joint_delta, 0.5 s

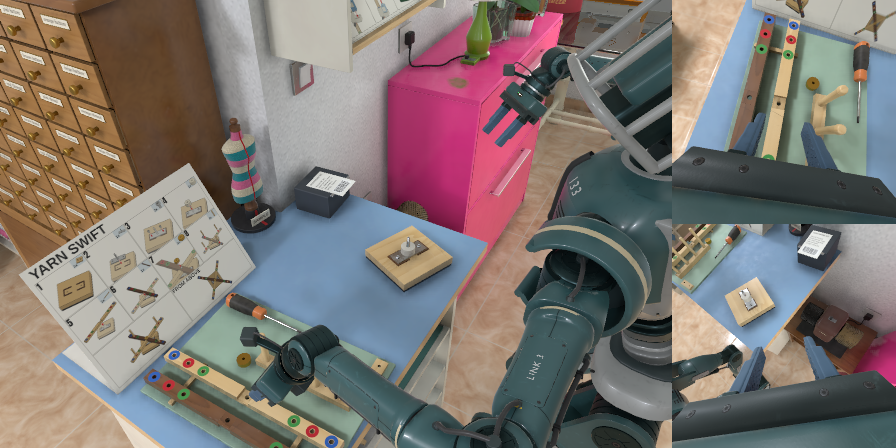R joints 69 85 -54 127 -74 63 -13, 401 -247 238, 38 52 -77, 81 -59 0, 55. L joints 91 100 -102 108 -106 46 22, 427 530 103, 57 8 -82, 14 -99 0, 51. Torso joints 358. Base. Camera -50 834 909, 52 -57 -64, -77 -64 -6

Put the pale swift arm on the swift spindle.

L475489475473487450508500 B500500500
